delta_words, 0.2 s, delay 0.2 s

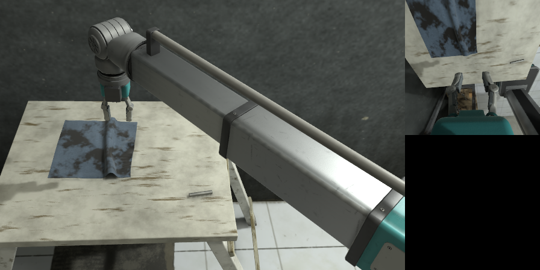R -151 619 731, 0 100 0, 100 0 1, 36. Camera 1524, 4 67 74, 100 -6 0

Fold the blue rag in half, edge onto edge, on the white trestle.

R down 49
